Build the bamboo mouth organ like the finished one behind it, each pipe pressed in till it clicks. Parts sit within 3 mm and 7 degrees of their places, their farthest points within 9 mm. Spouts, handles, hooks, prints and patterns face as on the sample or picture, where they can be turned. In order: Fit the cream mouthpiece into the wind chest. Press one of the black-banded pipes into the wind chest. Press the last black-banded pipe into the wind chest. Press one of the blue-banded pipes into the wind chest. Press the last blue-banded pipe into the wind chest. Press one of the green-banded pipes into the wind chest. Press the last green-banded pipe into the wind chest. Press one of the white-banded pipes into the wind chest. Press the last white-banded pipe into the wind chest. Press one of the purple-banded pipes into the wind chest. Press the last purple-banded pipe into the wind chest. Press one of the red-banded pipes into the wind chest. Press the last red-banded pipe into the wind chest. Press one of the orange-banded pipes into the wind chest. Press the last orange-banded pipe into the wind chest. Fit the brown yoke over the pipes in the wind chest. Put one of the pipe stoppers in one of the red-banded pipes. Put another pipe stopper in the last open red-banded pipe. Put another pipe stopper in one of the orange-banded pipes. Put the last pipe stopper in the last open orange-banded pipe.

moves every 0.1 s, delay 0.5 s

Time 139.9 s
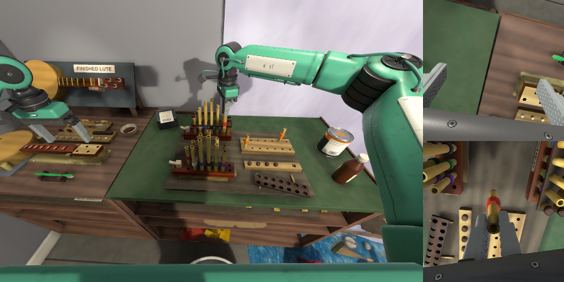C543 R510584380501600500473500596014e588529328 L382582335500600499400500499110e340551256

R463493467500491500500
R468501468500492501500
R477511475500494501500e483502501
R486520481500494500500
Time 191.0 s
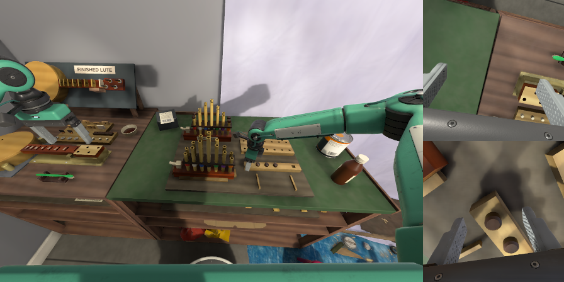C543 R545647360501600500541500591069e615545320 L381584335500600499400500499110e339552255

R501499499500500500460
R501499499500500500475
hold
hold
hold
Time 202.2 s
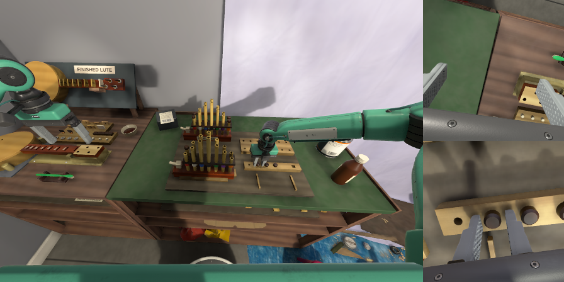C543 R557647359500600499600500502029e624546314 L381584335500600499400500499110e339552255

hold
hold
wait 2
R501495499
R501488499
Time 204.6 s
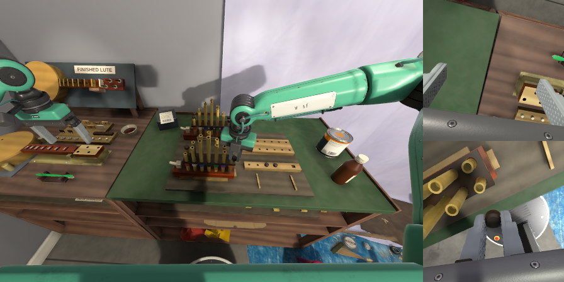C543 R518608338500600500594499466018e604521319 L381584335500600499400500499110e339552256

R456497516500511501500
R461504522500510501500
R470511522501508501500
R480517518501506501500
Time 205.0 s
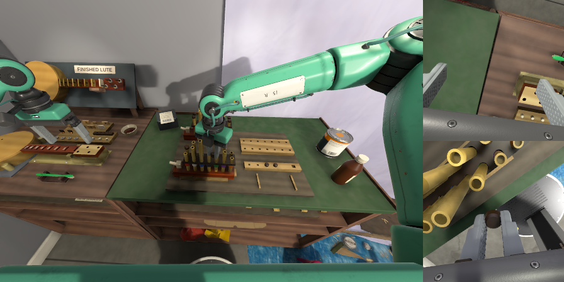C543 R497600336501600499587499451018e585516324 L382584335500600499400500499110e340552256

R489519511e481513505
R496516504
R500511500
hold
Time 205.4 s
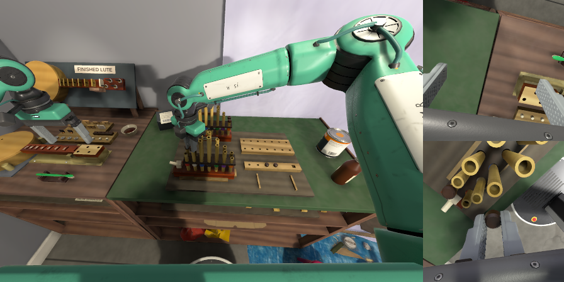C543 R477599343501600499578498438018e566517328 L382584335500600499400500499110e340552256

hold
hold
R501500499
R502503500
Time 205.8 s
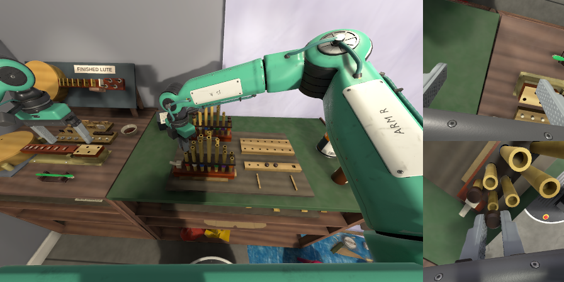C543 R471607348500600499575499434018e558522329 L382584335500600499400500499110e340551255

R502505500
R502504499
R501503499
R501503499
R501503499
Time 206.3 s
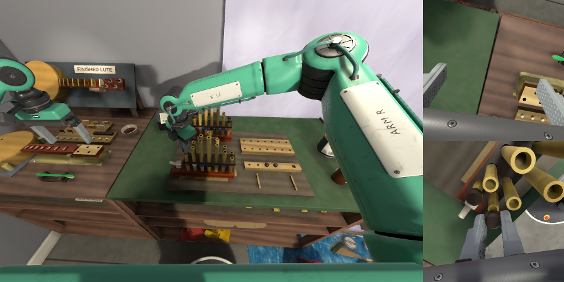C543 R471608349500600499575500434018e557523330 L382584335500600499400500499110e340552255

hold
hold
R502501499
R502504499
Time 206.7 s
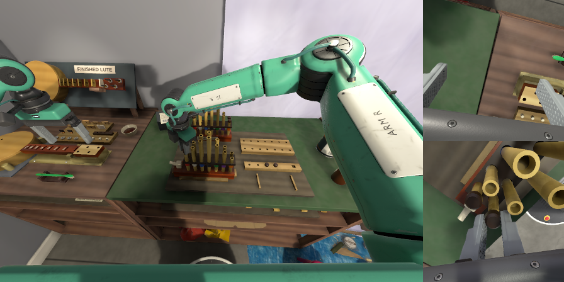C543 R471610349500600499575500434018e557524330 L382584335500600499400500499110e340551255

R501507499500500499500
R501509499
R501510499
R501512499
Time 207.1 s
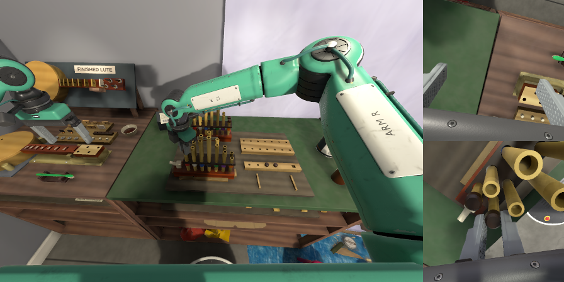C543 R471611349500600499575500434018e557524330 L382584335500600499400500499110e340552256

R502514499
hold
hold
R501509499499500500500
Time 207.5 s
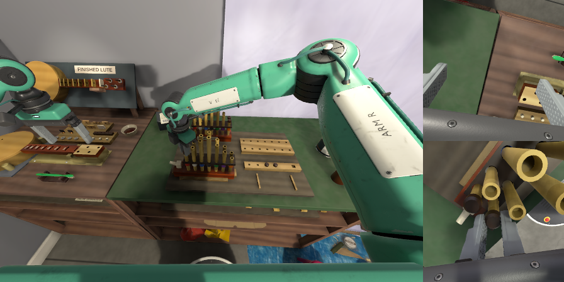C543 R471613349501600499575499434018e556525331 L382584335500600499400500499110e340552256

R502504499
R502503499
hold
hold
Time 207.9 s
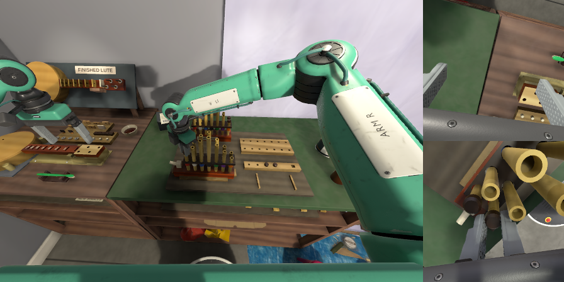C543 R471613350501600500575499434018e556526332 L382584336500600499400500499110e340552257

hold
R501502499500500500510
hold
R501500499
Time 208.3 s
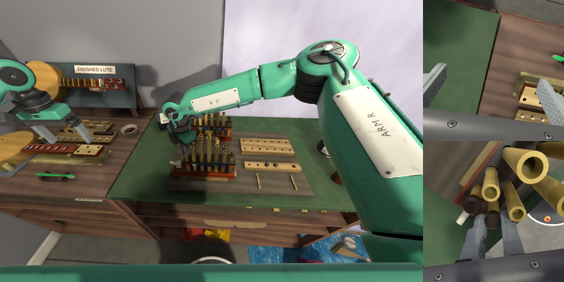C543 R471613349501600499575499434018e557526331 L382584335500600499400500499110e340552256

R501495498
R501488497
R502482496
R506477491
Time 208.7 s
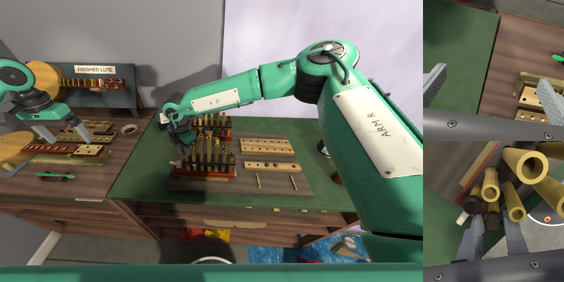C543 R471614349501600499575499434028e557525331 L382584335500600499400500499110e340551256

R513476484
R523478478
R532482474
R543489477500501500500
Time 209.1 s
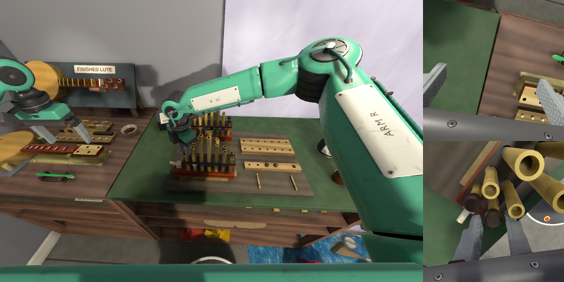C543 R471611349501600499575499434028e557525330 L382584335500600499400500499110e340552255

R550496482
R554503488
R555508493e546501489
R554512499499501500500e545505488
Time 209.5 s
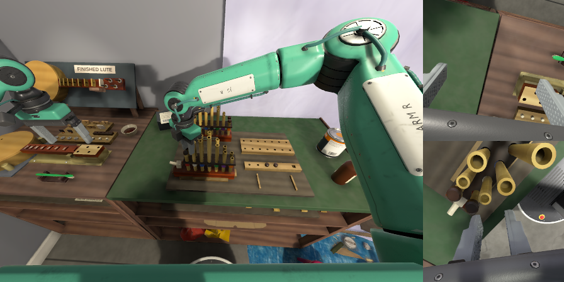C543 R478601342501600500575499434028e564517328 L382584335500600499400500499110e340551255

R552515504
R550519509500501499500
R549521513
R547523516
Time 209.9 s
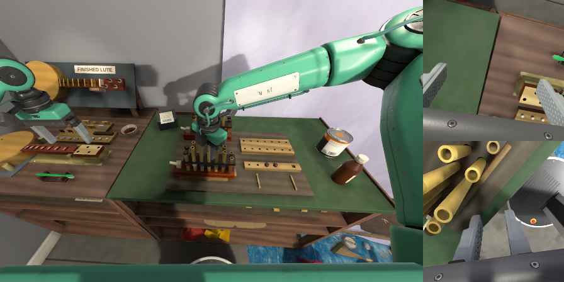C543 R499601335500600500574500433028e583513323 L382584335500600499400500499110e340552256

R546525518500501500500
R545526520e526518490
R544525519e523517490
R544525519e522518490
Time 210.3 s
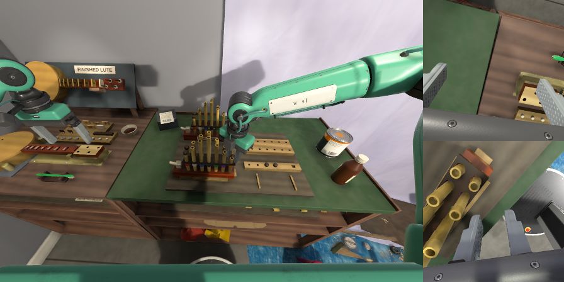C543 R521608338500600499573499432028e603517318 L382584335500600499400500499110e339552256

R544525519500501500500e525527489
R543525519e523532490
R541526518e518526491
R534526514e510517495
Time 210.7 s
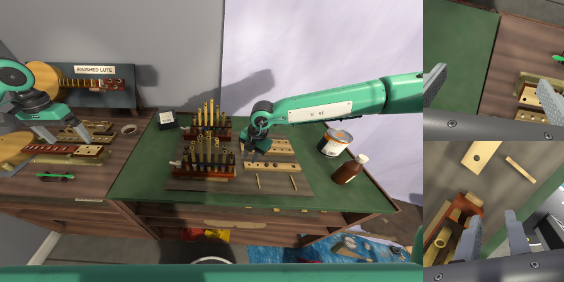C543 R540619347500600499573499431028e617525313 L381584335500600499400500499110e339552255

R524524510
R513520505
R505515501
R501508500
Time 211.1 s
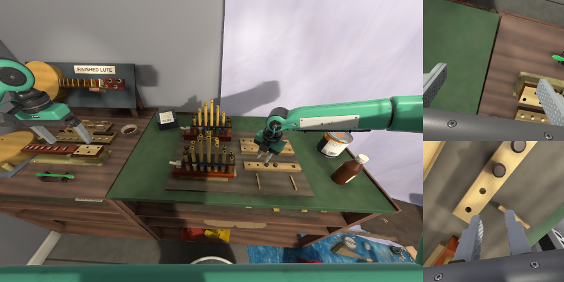C543 R559631356500600498572499431028e628536308 L381584335500600499400500499110e339552255

hold
hold
hold
hold
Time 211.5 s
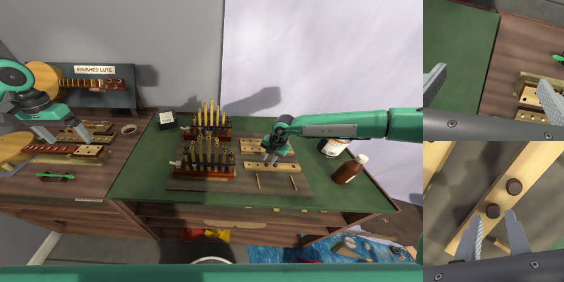C543 R568641360500600498572499431028e631542307 L381584335500600499400500499110e339552255

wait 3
R500500498
hold
R501505499
R501510499e500511502
R501511499e500514502
R501508499e502513500
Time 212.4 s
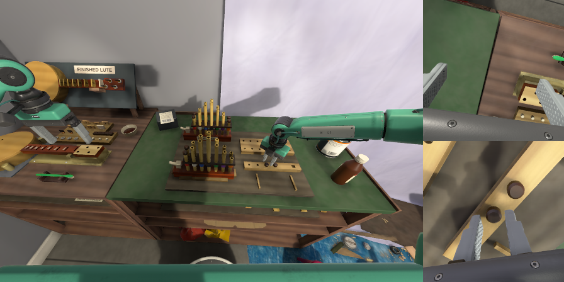C543 R568642360500600499572499431028e631543307 L381584335500600499400500499110e339552255

R501504499
hold
R500500499
hold
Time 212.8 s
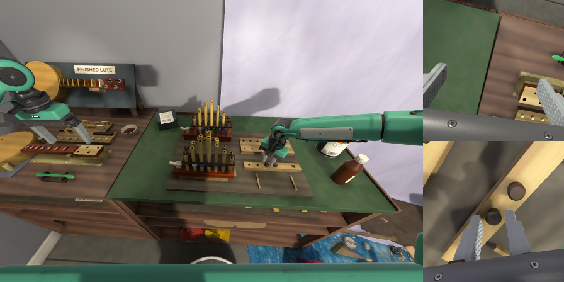C543 R568645360500600499572499431028e631545307 L381584335500600499400500499110e339552255

R501499499500501500472
R501499499
hold
hold
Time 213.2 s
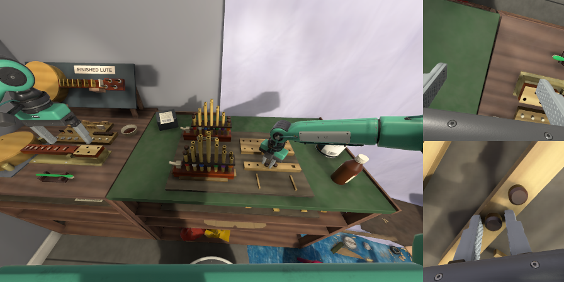C543 R567647360500600499572499431028e631549307 L381584335500600499400500499110e339552255

hold
hold
R501498499
R501492499
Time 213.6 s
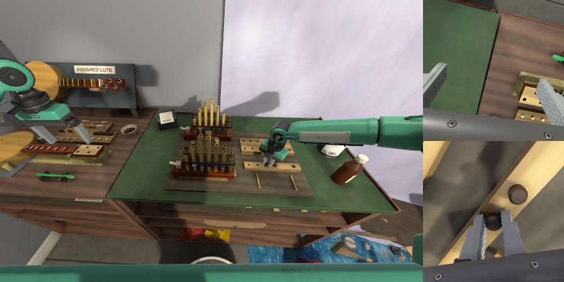C543 R567647360500600499572499430019e631549307 L381584335500600499400500499110e339552255

R499484499
R494478498
R488475497
R477471497
R469467496
R463464495e480480514
